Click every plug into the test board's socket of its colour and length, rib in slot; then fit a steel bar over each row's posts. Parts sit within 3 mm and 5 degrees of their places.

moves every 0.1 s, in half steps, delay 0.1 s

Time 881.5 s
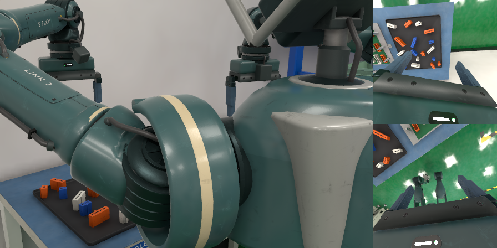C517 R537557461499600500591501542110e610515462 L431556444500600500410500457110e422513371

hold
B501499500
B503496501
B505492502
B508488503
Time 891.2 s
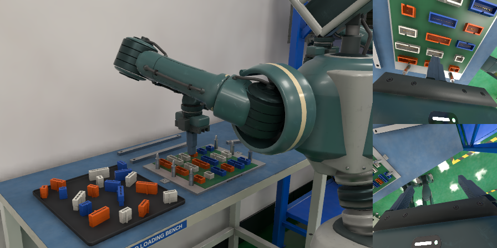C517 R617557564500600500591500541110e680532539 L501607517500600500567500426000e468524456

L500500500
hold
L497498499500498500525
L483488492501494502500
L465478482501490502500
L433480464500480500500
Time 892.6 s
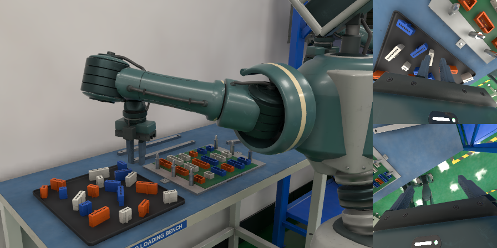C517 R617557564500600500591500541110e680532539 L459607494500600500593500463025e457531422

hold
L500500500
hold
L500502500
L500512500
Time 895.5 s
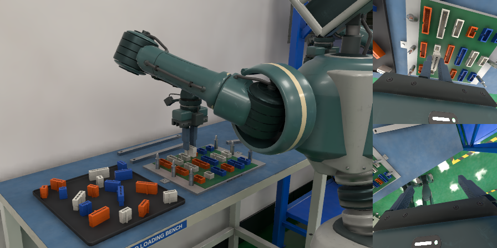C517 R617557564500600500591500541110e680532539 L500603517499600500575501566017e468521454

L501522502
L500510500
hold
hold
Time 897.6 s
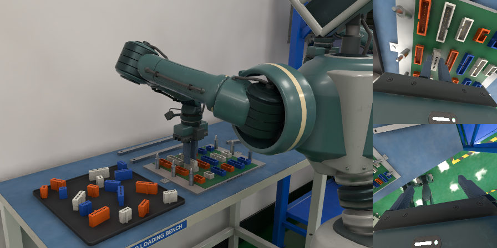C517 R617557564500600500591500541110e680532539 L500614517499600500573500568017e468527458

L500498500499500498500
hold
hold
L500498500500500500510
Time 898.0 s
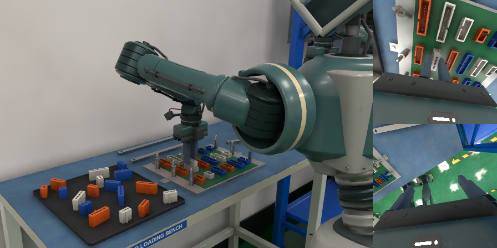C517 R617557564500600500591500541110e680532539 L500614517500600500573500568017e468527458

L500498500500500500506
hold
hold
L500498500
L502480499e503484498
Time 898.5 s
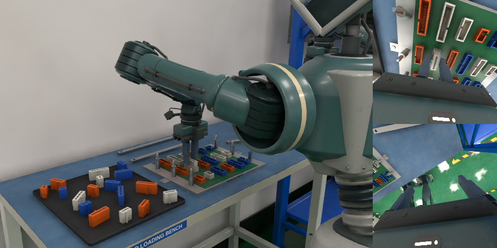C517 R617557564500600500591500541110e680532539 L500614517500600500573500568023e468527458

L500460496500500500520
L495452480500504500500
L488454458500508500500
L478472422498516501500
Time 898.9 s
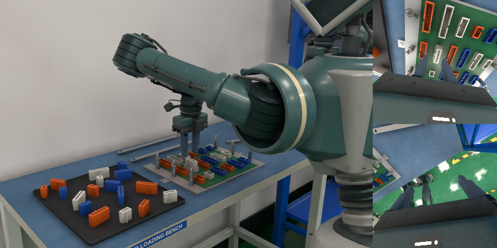C517 R617557564500600500591500541110e680532539 L499606514500600501575500567039e467522454

L468492391498524501500
L464502374499528498500e459528370
L463504368499528498500e467546351
L462512371498528501500e481564347
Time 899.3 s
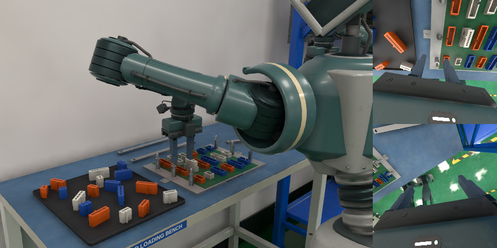C517 R617557564500600500591500541110e680532539 L493603490500600501585500552043e460523431

L466522380498526501500e499568355
L476526412498518501500e510556390
L485522446498512501500e511542430
L490514473
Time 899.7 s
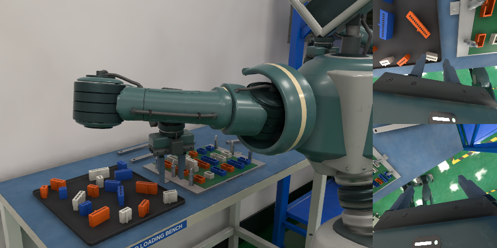C517 R617557564500600500591500541110e680532539 L487608468500600501593500537043e458537401

hold
hold
L500500500
L500502500
L500512500
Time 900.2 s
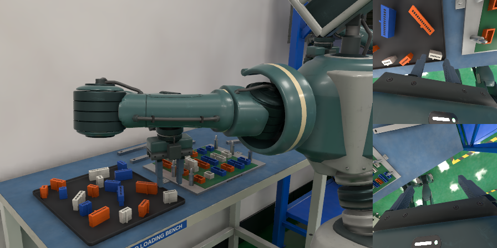C517 R617557564500600500591500541110e680532539 L486609466500600500593500536043e459539397

L500522500
L502528499
L501530502
L500526500
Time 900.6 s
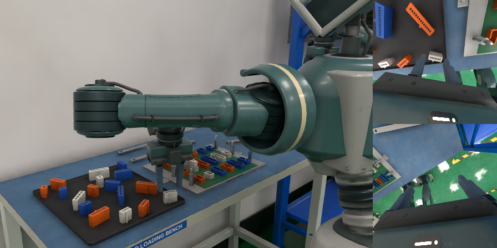C517 R617557564500600500591500541110e680532539 L486613465500600500593500536043e459540398

L500518500500502500460
L500508500500500500460
L500502500500500500460
hold
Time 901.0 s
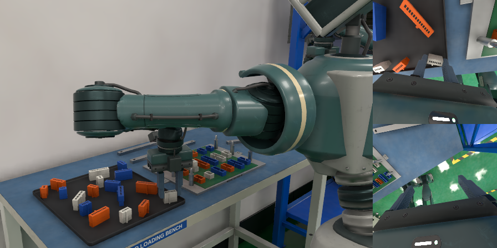C517 R617557564500600500591500541110e680532539 L486617465500600500593500536036e459541399

L500496500
L500478500
L501456502
L502436511500504500500
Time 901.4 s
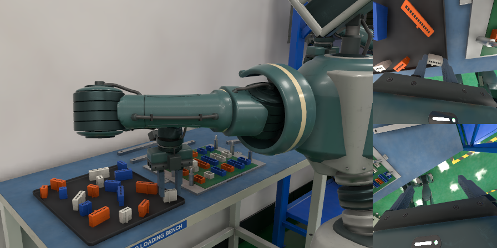C517 R617557564500600500591500541110e680532539 L486615466500600500593500535035e459541399

L504428526500512500500
L508442559499528498500
L512466591499544498500
L516486617500554500500
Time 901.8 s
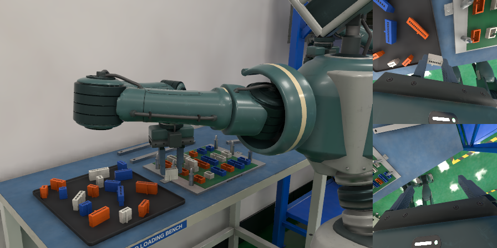C517 R617557564500600500591500541110e680532539 L487601472500600500597500525035e458536404

L519496629500560500500
L519498634500564500500
L519500637503564501500e527486627
L516500636503562501500
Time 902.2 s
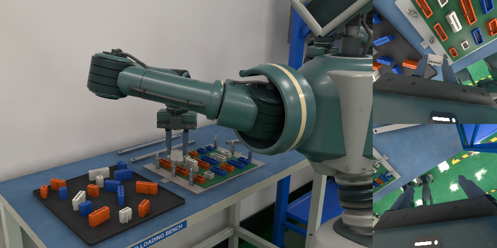C517 R617557564500600500591500541110e680532539 L491599500500600498598500481035e459530434

L517502633502562499500
L517508622502558499500
L513512605503550501500
L505524570503534501500
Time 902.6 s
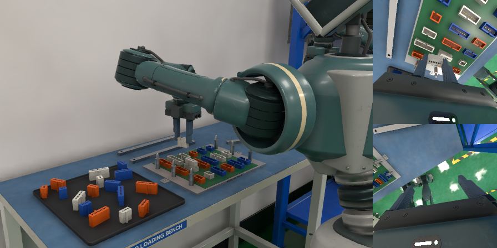C517 R617557564500600500591500541110e680532539 L495600528500600499579499439035e468531460

L500534538503518501500
L497534514
L498526504
L500514500
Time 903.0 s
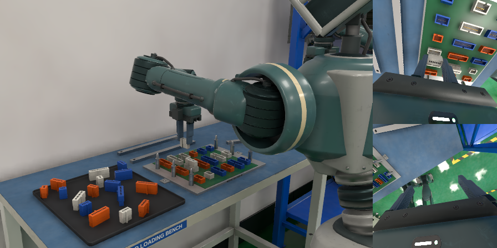C517 R617557564500600500591500541110e680532539 L496606539500600500567500426035e474536469

hold
hold
hold
L497508499
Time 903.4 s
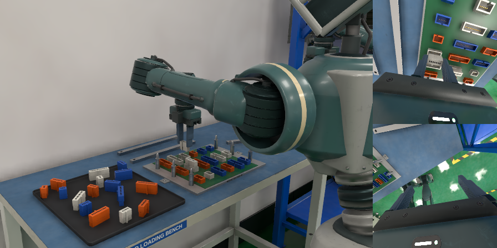C517 R617557564500600500591500541110e680532539 L496607539500600500567500426035e474537469

L496516500
L498518501
L500514500
L500516500
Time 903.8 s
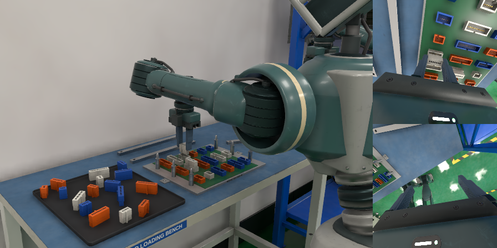C517 R617557564500600500591500541110e680532539 L495611539500600500567500426035e474538469

L500518500
L500520500
L500522500
L500526500
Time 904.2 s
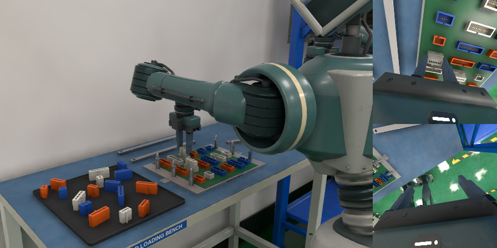C517 R617557564500600500591500541110e680532539 L495614539500600500567500426035e474540469

L500526500
L497526499
L499518498
L499508498
L500500500
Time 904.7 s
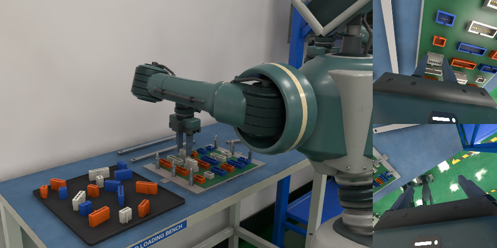C517 R617557564500600500591500541110e680532539 L495615539500600500567500426035e474541470

L500498500
hold
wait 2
L500498500500500500510
L500498500500500500506
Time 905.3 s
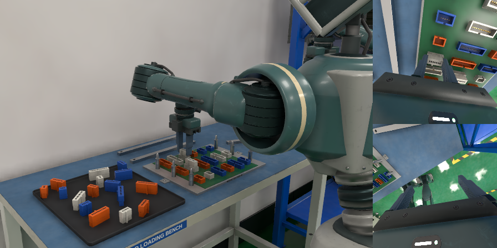C517 R617557564500600500591500541110e680532539 L495615539500600500567500426035e474541470

hold
hold
L500490500
L500474500
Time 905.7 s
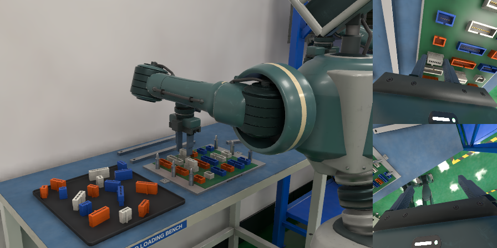C517 R617557564500600500591500541110e680532539 L495615539500600500567500426041e474541469

L493460497
L483450492
L463458483500500500503e484472475
L437476471
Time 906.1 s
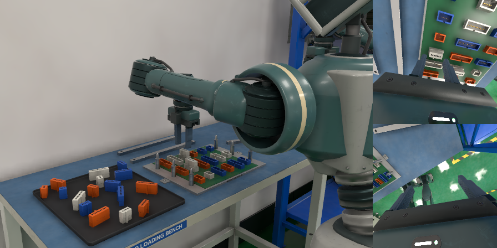C517 R617557564500600500591500541110e680532539 L494607538500600500568500426041e472537467

L414490459500502500500
L399498452
L391502450
L390504448498502501500
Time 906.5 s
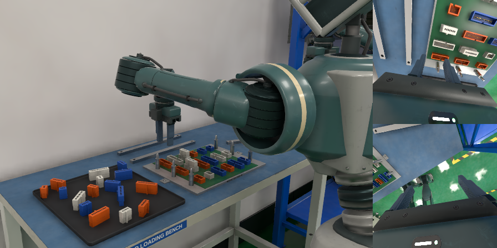C517 R617557564500600500591500541110e680532539 L476603530500600501567501426044e466535456

L393510449
L402518452500502500500
L423522463
L448520476
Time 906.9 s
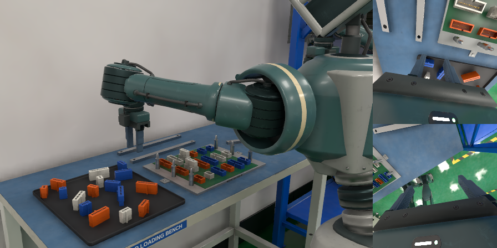C517 R617557564500600500591500541110e680532539 L453606518500600500566500425044e460538445

L471514487e498502497
hold
hold
hold
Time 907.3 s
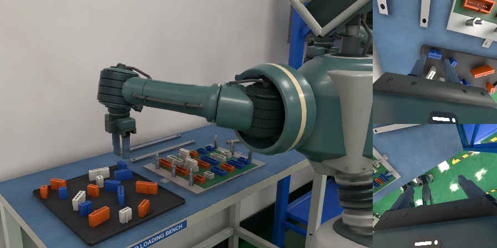C517 R617557564500600500591500541110e680532539 L445609515500600500566500425044e459539443

hold
L500512500
L498526501500502500500
L497532499
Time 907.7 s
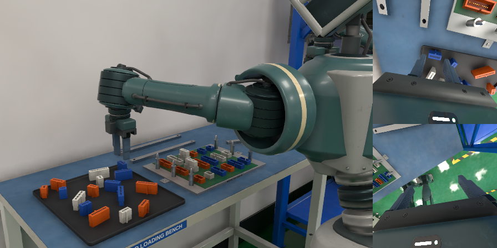C517 R617557564500600500591500541110e680532539 L445610515500600500565500424044e459539443

L500532500
L502526499
L500516500500500500460
L500508500500500500460
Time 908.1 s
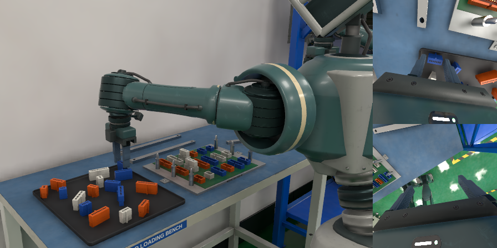C517 R617557564500600500591500541110e680532539 L445616515500600500565500424044e459542444

L500502500500500500460
hold
L500498500
L500480500
L503458501
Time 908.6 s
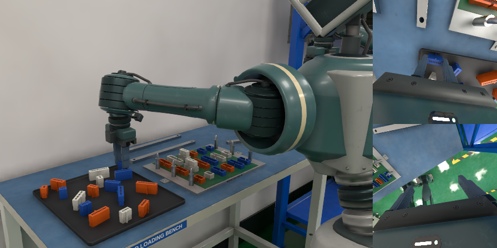C517 R617557564500600500591500541110e680532539 L445617515500600500565500424035e460543444

L511436503
L525426503
L556438507
L588462513e505474508
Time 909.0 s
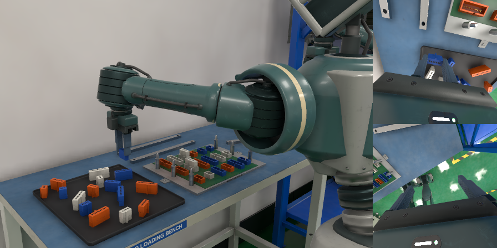C517 R617557564500600500591500541110e680532539 L448604515500600500565500424035e459537442

L613484519e510476520
L628496520499498498500
L633500521
L633500521
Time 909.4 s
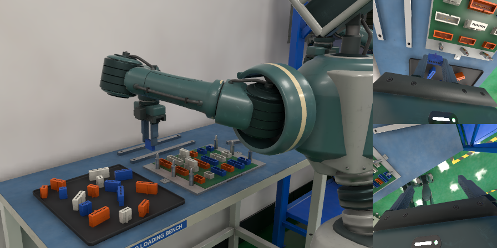C517 R617557564500600500591500541110e680532539 L471599519500600500566500424035e461532446

L632502519500498500500
L633500521
L633500521e543488570
L632502519e551488572
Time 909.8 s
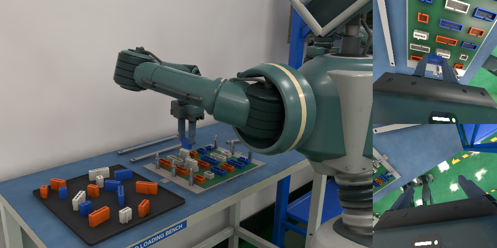C517 R617557564500600500591500541110e680532539 L501599524499600500566500425035e467531458

L632500519e559492572
L632500519499498498500e569494573
L619506518
L599512516
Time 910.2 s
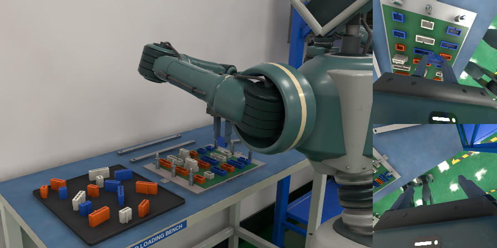C517 R617557564500600500591500541110e680532539 L530599528500600499567500426035e481528475

L567524510502500499500
L535532507
L511532503
L503526501
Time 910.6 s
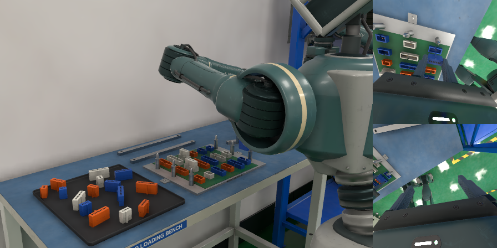C517 R617557564500600500591500541110e680532539 L546604531500600500567500426035e491531483

L500512500
hold
hold
hold
L498508501
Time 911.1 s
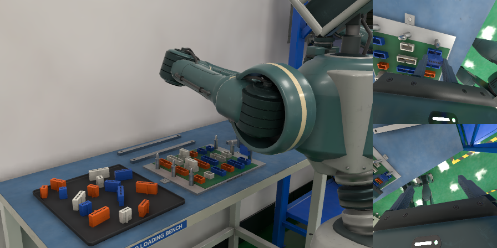C517 R617557564500600500591500541110e680532539 L546607531500600500567500426035e491533484

L498514501
L498516501
L498516501
L500516500
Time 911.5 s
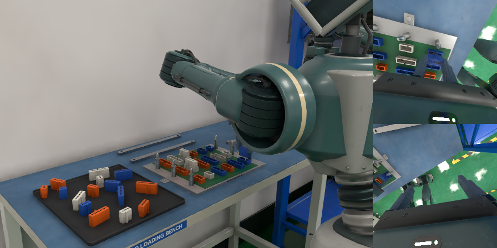C517 R617557564500600500591500541110e680532539 L546610531500600500567500426035e491534484

L500516500
L500518500
L500522500
L500526500
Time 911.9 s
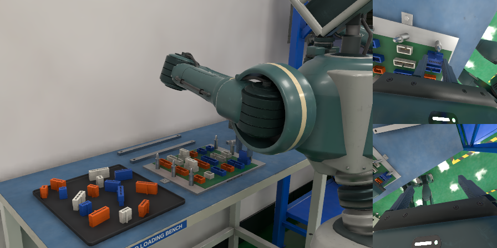C517 R617557564500600500591500541110e680532539 L546613531500600500567500426035e491536485

L500526500
L498522501
L498518501
L498508501
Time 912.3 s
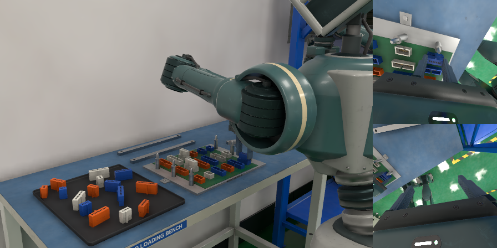C517 R617557564500600500591500541110e680532539 L546615531500600500567500426035e492537485

L497500499
L499498498
hold
hold
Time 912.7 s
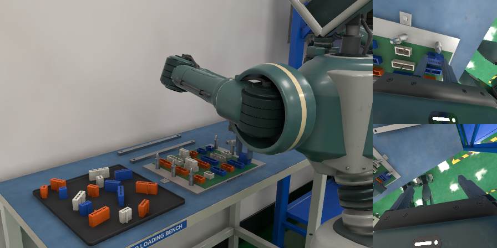C517 R617557564500600500591500541110e680532539 L546615531500600500567500426035e491537485

hold
L498498501500500500510
L498498501500500500506
R500500500 L500498500
hold
